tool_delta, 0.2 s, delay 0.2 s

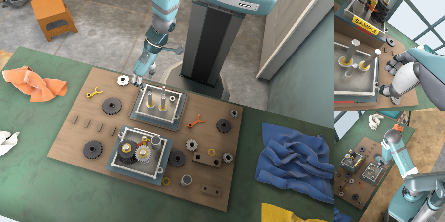R -62 726 450, 0 100 0, -69 0 -72, 39, tips 15 20 124, 24 74 125, 7 74 125. Base. Camera 858, 3 92 40, 100 -3 0

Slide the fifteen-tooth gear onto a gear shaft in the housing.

R578455470500500478499t500500500i500500500 B500500500
